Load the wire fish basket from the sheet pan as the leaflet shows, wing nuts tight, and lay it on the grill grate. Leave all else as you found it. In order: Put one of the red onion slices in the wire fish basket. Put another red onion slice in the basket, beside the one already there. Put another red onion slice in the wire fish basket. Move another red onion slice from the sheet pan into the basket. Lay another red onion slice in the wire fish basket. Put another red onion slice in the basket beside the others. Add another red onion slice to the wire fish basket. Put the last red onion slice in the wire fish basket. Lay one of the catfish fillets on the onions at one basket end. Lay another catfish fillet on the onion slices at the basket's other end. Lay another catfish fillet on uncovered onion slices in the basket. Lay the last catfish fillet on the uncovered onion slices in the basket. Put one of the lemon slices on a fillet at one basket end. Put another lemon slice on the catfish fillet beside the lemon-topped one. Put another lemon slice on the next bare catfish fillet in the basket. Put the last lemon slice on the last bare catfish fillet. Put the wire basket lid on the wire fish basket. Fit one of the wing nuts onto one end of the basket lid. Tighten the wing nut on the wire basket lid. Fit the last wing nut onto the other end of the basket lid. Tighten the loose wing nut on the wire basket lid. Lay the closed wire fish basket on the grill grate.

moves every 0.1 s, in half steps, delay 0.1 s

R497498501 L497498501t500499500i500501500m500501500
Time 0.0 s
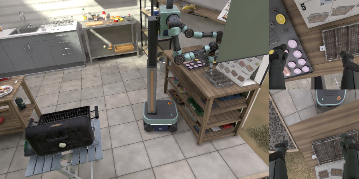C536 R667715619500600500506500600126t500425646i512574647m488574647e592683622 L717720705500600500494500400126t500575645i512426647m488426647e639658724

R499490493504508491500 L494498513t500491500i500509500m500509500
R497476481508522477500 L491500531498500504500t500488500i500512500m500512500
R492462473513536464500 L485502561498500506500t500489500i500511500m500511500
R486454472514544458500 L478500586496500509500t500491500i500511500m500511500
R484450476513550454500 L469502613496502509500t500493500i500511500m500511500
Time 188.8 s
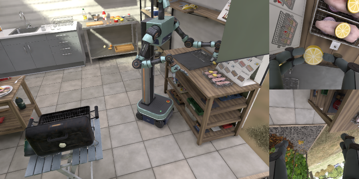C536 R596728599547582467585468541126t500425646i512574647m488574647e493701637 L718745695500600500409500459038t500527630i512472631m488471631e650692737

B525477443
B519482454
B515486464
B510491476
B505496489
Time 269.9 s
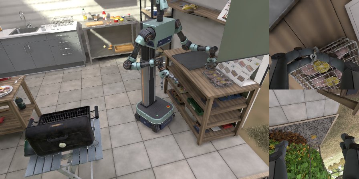C536 R566728578539582458592468524126t500425646i512574647m488574647e474701635 L704757693500600499593500464014t500518630i512488631m488487631e644702746

L499498502500436500500t500512501m500484499
L498498504500414500500t500508501i500492500m500492500
L498498504500398500500t500503500i500499500m500497500
L497498501500390500500t500498499m500501500
L497498501500390500500t500496499
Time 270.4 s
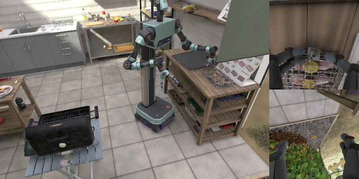C536 R566728578540582458592468524126t500425646i512574647m488574647e473701635 L704757693500600500594500533042t500531631i512472630m488472630e644702746

L497498501500388500500
L498498504500388500500
L498498504500386500500
L497498501500386500500
L497498501500388500500
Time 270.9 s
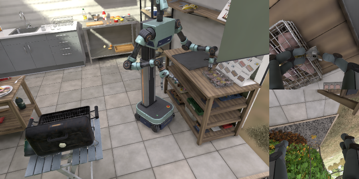C536 R566728578540582458592468524126t500425646i512574647m488574647e473701635 L704757693500600500534500594037t500527630i512473630m488473630e644702746

L497498501500390500500
L497498501498386499500
L497498501498386499500
L497498501500388500500
L497498501499388502500
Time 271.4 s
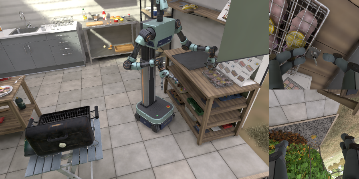C536 R566728578540582458592468524126t500425646i512574647m488574647e473701635 L703757693500600500432501574037t500527630i512473630m488473630e644702747

L498498499499390502500
L498498499500388500500
L498498499500386500500
L498498499500386500500
L499498502500388500500
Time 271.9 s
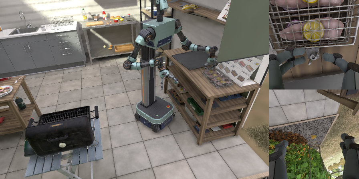C536 R566728578540582458592468524126t500425646i512574647m488574647e473701635 L703757693500600500401500484037t500527630i512473630m488473630e644702746

L500498500500388500500
L500498500500388500500
L500498500500388500500
L500498500500388500500
L499498502500388500500
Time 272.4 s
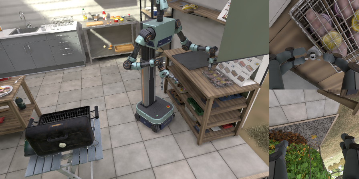C536 R566728578540582458592468524126t500425646i512574647m488574647e473701635 L703757693500600500459500409037t500527630i512473630m488473630e644702746

L499498502500390500500
L499498502500394500500
L500498500500416500500
L500498500500436500500
L499498502500464500500
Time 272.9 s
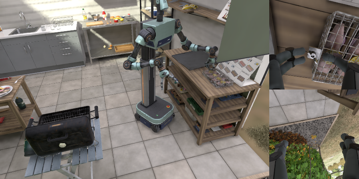C536 R566728578540582458592468524126t500425646i512574647m488574647e473701635 L704757693500600500537500407037t500527630i512473630m488473630e644702746

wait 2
L497498501500500500500
hold
Lt500497500i500504500m500504500
Lt500496500i500505500
Lm500505500
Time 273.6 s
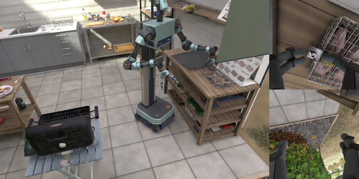C536 R566728578540582458592468524126t500425646i512574647m488574647e473701635 L703757693500600500552500415035t500526630i512475630m488475630e644702746

L499498502t500497499i500505500m500504500
Li500505500m500504500
L499498502500502500500t500498500m500504501
L499498502t500497500i500505500m500504500
Lt500497500i500505500m500505500
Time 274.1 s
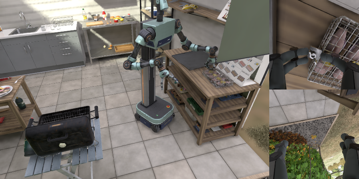C536 R566728578540582458592468524126t500425646i512574647m488574647e473701635 L704757693500600500551500414024t500522629i512481630m488480631e644702746

Lt500496500i500502500m500505500
Lt500496500i500499500m500505500
L500498500500504500500t500496500m500505500
L500498500500514500500t500496500m500505500
L497498501500530500500t500496500m500505500
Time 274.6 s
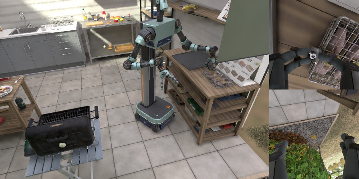C536 R566728578540582458592468524126t500425646i512574647m488574647e473701635 L704757693500600500549500413015t500517629i512482631m488487631e644702746

L497498501501552498500t500496500m500505500
L497498501499574497500t500496500m500505500
L498498499498594499500t500499500m500500499
L500498500500610500500t500497497i500506497m500503498
L499498502500618500500t500493494i500510495m500507495
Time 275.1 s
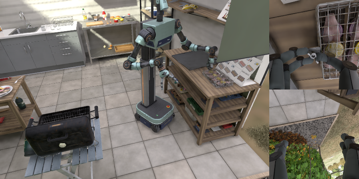C536 R566728578540582458592468524126t500425646i512574647m488574647e473701635 L703757693500600499491499400011t500513630i512479632m488491631e644702746

L498498499500620500500t500489492i500515493m500510494
L498498499500622500500m500508495
L498496499500618500500t500489493m500509495
L497494501498618499500m500508496
L498494499498618499500
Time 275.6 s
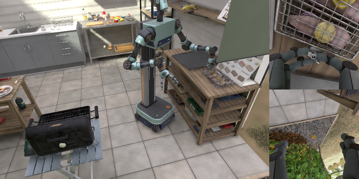C536 R566728578539582458592468524126t500425646i512574647m488574647e474701635 L703757694500600500410500457008t500513628i512481631m488493629e644702746

L498496499500620500500
L498496499500620500500
L496498498500620500500
L496498500500620500500t500489494i500518491m500504499
L496498500500622500500t500492496m500503499
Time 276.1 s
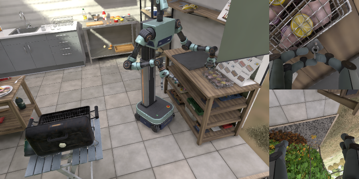C536 R566728578539582458592468524126t500425646i512574647m488574647e473701635 L704757694500600500417500556003t500509627i512480632m488500626e644702747

L497498501500620500500t500492496i500511495m500504499
L497504501500620500500t500493496i500505499m500506498
L497510503502620501500
L496510505502614501500t500493496i500505499m500507497
L496506505500574500500t500493496i500505499m500508497
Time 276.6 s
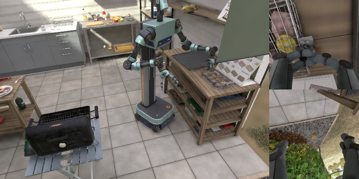C536 R566728578539582458592468524126t500425646i512574647m488574647e473701635 L704758693500600500508500600000t500504626i512493626m488499627e644702746

L496502505500532500500t500493496m500507497
Lt500492496i500505499m500506497
hold
L499498502500500500500t500496498i500502500m500502499
Lt500500499i500499502m500499501
Lt500504502i500497503m500497502
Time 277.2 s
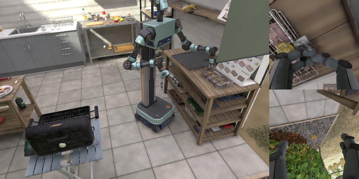C536 R566728578539582458592468524126t500425646i512574647m488574647e473701635 L704758693500600499531501595000t500503627i512494627m488499628e644702746

Li500497502
Lt500502501m500498501
L497496501t500502500i500497501m500498501
L503486499t500508502i500492502m500491502
L505470498t500517501i500489501m500486501
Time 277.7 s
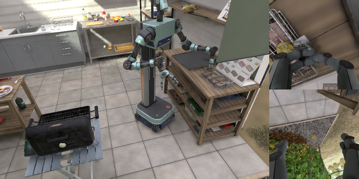C536 R566728578539582458592468524126t500425646i512574647m488574647e473701635 L704758693500600499531501595000t500507628i512493629m488496630e644702746

L503450499500498500500t500520501i500485501m500482500
L498448499500492500500i500486500m500484500
L494464499500478500500m500488500
L494484499500466500500
L492496499500462500500
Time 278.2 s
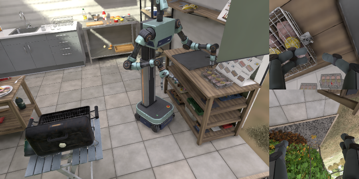C536 R566728578540582458592468524126t500425646i512574647m488574647e473701635 L705749692500600499525501597034t500527630i512476630m488477631e647700747

L490498498500460500500
L487498499500460500500
L489498500500460500500t500499500
L490498498500460500500
L490498498500460500500
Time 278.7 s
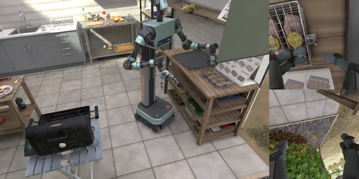C536 R566728578540582458592468524126t500425646i512574647m488574647e473701635 L702748692500600499490501599038t500528630i512473630m488473631e645701747

L490498498500460500500
L490498498500462500500
L490498498500460500500
L490498498500460500500
L489498500500460500500
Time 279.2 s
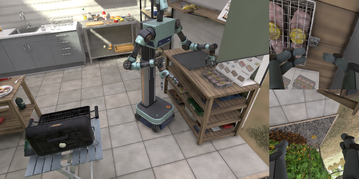C536 R566728578540582458592468524126t500425646i512574647m488574647e473701635 L700748691501600500456500590037t500527630i512473630m488473631e644702747

L489498500500460500500
L489500500500462500500
L490500498500462500500
L490498498500460500500
L492498499500460500500
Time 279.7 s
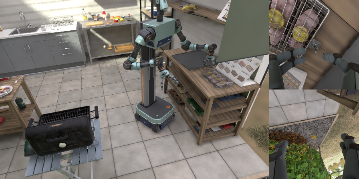C536 R566728578540582458592468524126t500425646i512574647m488574647e473701635 L698748690500600500428500569037t500527630i512473630m488473631e643703746

L492498499500462500500
L492500499500464500500
L492508499500474500500
L494518499500482500500
L496526500
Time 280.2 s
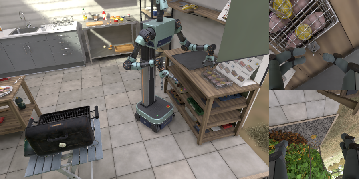C536 R566728578540582458592468524126t500425646i512574647m488574647e473701635 L696749690500600500410500543037t500527630i512473630m488473631e641704746

L499528502
L499530502
L499526502
L497514501
hold
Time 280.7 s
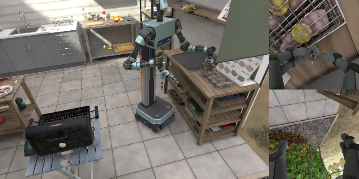C536 R566728578540582458592468524126t500425646i512574647m488574647e473701635 L696756690500600500408500540037t500527630i512473630m488473631e639705745

hold
Lt500495500i500505500m500505500
hold
Lm500505500
Lt500497500i500505500m500505500
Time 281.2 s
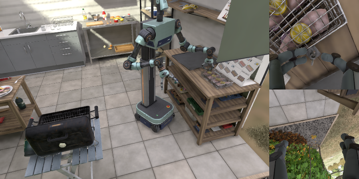C536 R566728578540582458592468524126t500425646i512574647m488574647e473701635 L696757690500600500408500540029t500523630i512477630m488477631e639705745

L499498502500502500500i500505500m500505500
Lt500498500m500505500
Lt500497500i500505500m500505500
L498498499t500497500i500505500m500505500
Lt500496500i500505500m500505500
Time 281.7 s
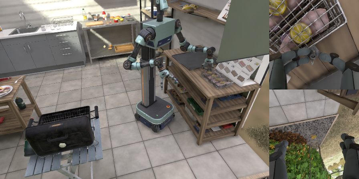C536 R566728578540582458592468524126t500425646i512574647m488574647e473701635 L696757690500600501409500540020t500520630i512483630m488484631e639705745

L497498501498504499500t500496500i500505500m500505500
L499498502498514499500t500496500i500505500m500505500
L499500502500530500500t500496500i500505501m500501500
L499504502500552500500t500496499i500505500m500499499
L497506501500574500500t500496499i500502500
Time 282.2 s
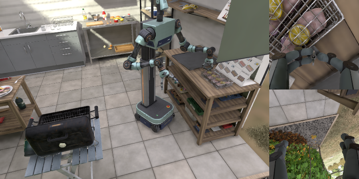C536 R566728578540582458592468524126t500425646i512574647m488574647e473701635 L696757690500600500416500554009t500515630i512490631m488488631e639705745

L498510504500592500500t500498499i500502499m500503499
L498512504502600501500t500494496i500507496m500508497
L498512504502586501500t500489493i500513494m500511495
L498510504502564501500t500487492i500515493m500510495
L498510506502536501500
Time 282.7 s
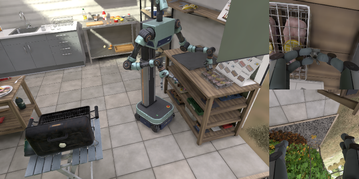C536 R566728578540582458592468524126t500425646i512574647m488574647e474701635 L696757689501600500474501597009t500515629i512486630m488491629e639705745

hold
hold
hold
L498510506500524500500
L498510506500544500500
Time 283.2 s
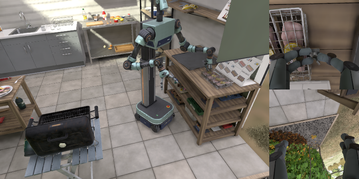C536 R566728578540582459592468524126t500425646i512574647m488574647e474701635 L696757689501600500485500599009t500515629i512486630m488491629e639705745

L498510504502552501500
L498510504501546503500
L498510504501530503500
hold
hold
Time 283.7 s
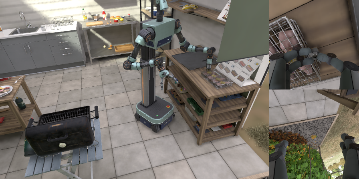C536 R566728578540582458592468524126t500425646i512574647m488574647e474701635 L696757689500600500519500598009t500515629i512486630m488493629e639705745

hold
L498510504500518500500
L498510504500532500500
L498510504502540501500
L498510504502536501500
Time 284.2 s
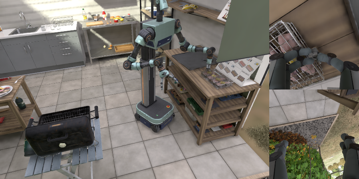C536 R566728578540582458592468524126t500425646i512574647m488574647e474701635 L696757689501600499529500596009t500515629i512486630m488493629e639705745

L500510504502524501500
hold
hold
L500510504501524503500
L500510504501544503500
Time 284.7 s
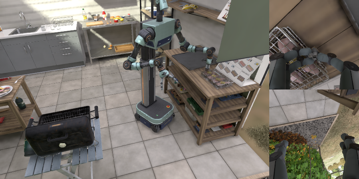C536 R566728578540582458592468524126t500425646i512574647m488574647e474701635 L696757689501600500544500590009t500515629i512486630m488493629e639705745

L501510503502552501500
L501510503500548500500
L501510503500532500500
hold
hold
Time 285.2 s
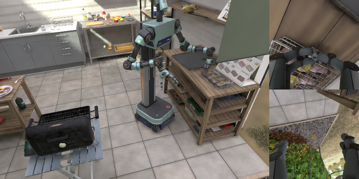C536 R566728578540582458592468524126t500425646i512574647m488574647e474701635 L696757690501600499571500570009t500515629i512486630m488493629e639705745

L501510503501526503500
L501510503501546503500
L501510503502554501500
L502510501502548501500
L502510501502532501500
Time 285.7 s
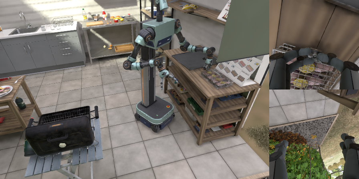C536 R566728578540582458592468524126t500425646i512574647m488574647e474701635 L696757690501600499587500550009t500515629i512486630m488493629e639705745

hold
L502510501502508501500
hold
L502508501502504501500t500490495i500512496m500505497
L502502501502492501500t500497499i500505499m500502499
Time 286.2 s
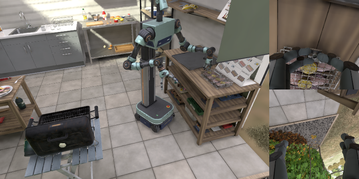C536 R566728578540582458592468524126t500425646i512574647m488574647e474701635 L696757690500600499591500543009t500515629i512485630m488493629e639705745

L502498501502482501500t500501500i500500501m500499500
L502496501500486500500t500502500i500498500m500498500
L500494500500494500500t500504500i500497500m500496500
L500480500t500505501i500496500m500495500
L500460500t500511501i500490499m500485500
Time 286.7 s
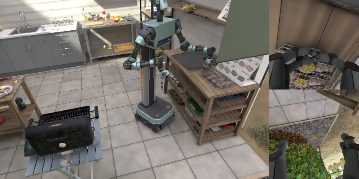C536 R566728578539582458592468524126t500425646i512574647m488574647e474701635 L696757690500600500586500551013t500517629i512483631m488491630e639705745

L505436509t500510501i500491499
L512428523t500504500i500493499m500490501
L531444555500502500500i500499500
L549472584t500498499i500502500
L560490604m500499500
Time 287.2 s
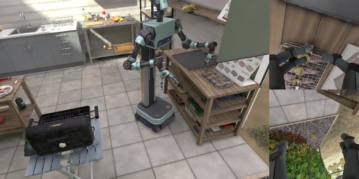C536 R566728578540582459592468524126t500425646i512574647m488574647e473701635 L701743697500600500586500550034t500526630i512474630m488477630e646700751

L561494602500502500500
L560494600
L560492600500502500500
L559492601
L557494601500502500500
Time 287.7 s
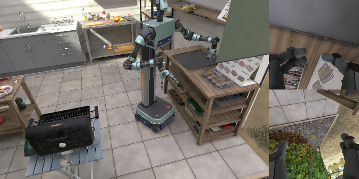C536 R566728578540582458592468524126t500425646i512574647m488574647e473701635 L716742722500600500587500549032t500525629i512476630m488476630e655683772

L560494604
L558494599
L557492596501502498500
L550494587
L538496569501502498500
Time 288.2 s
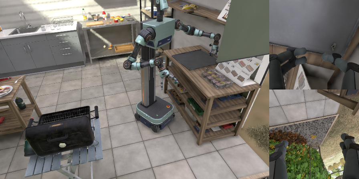C536 R566728578540582458592468524126t500425646i512574647m488574647e473701635 L732741748500600500588500548032t500525629i512476630m488476630e659670779

L524496545
L512496523
hold
hold
hold
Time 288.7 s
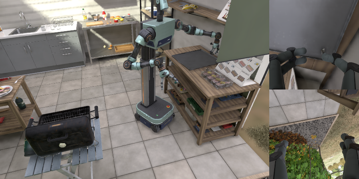C536 R566728578539582458592468524126t500425646i512574647m488574647e474701635 L737741756500600500588500547032t500525629i512476630m488476630e661669777

hold
hold
L496496498
hold
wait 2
B498504496
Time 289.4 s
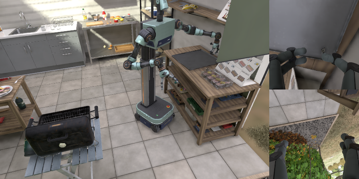C536 R566728578539582458592468524126t500425646i512574647m488574647e474701635 L736740756500600500588500547032t500525629i512476630m488476630e661669778

B492514487
B484529474
B477541463
B475546459
B478540464
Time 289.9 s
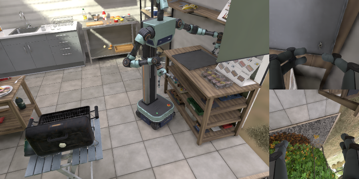C536 R560728590536582456593468516126t500425646i512574647m488574647e472701650 L744740753501600501592499540032t500525629i512476630m488476630e669669781

B484530473
B492514487
hold
hold
hold
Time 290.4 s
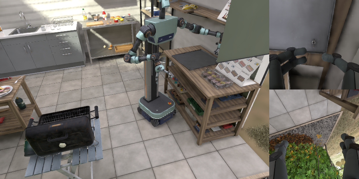C536 R557728601533582453594468510126t500425646i512574647m488574647e472700670 L750740752500600500594500534032t500525629i512476630m488476630e679669785

hold
hold
hold
hold
hold
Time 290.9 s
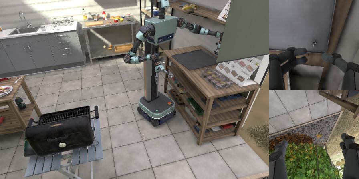C536 R557727601533582453594468511126t500425646i512574647m488574647e473701670 L750741753500600500594500534032t500525629i512476630m488476630e678669785

L496496498
hold
L497506501m500501500
L497520501500502500500t500495499i500504499m500504499
L498540499500504500500t500499500i500501500m500501500
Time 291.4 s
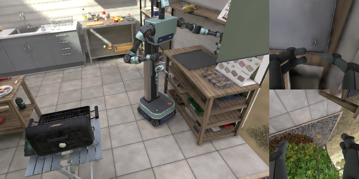C536 R556728601533582453594468510126t500425646i512574647m488574647e473701670 L750741752500600500594500534032t500525629i512476630m488476630e678669784

L498562499500506500500t500495498i500505499m500504499
L499574497500506500500t500500501i500501501m500501501
L498578499500504500500t500498500i500502500m500502500
L497568501t500500501i500500501m500500501
L497552501
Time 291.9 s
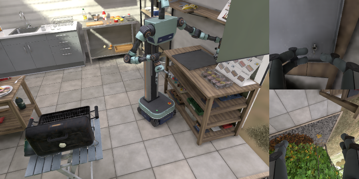C536 R557728601533582453594468510126t500425646i512574647m488574647e473701670 L750759752499600500595501530025t500522629i512479630m488479630e677678775

L497534501
L498524499
L499518502
L498508499
hold
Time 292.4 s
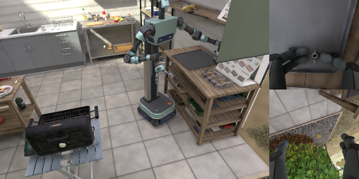C536 R556728601533582453594468510126t500425646i512574647m488574647e473701670 L750767752500600500595500530025t500522629i512479631m488479631e677681767

hold
Lm500499500
Lt500495500i500505500m500505500
hold
hold
L499498502t500497500i500505500m500505500
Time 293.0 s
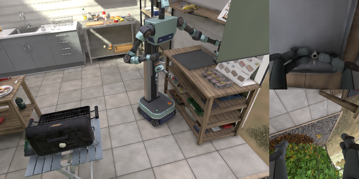C536 R556728601533582453594468510126t500425646i512574647m488574647e473701670 L750767752500600500595500530018t500518629i512483630m488483630e677682767

Lt500498500i500505500m500505500
Lt500498500i500505500m500505500
Lt500497500i500505500m500505500
Lt500496500i500505500m500505500
Lt500499500i500500501m500505500
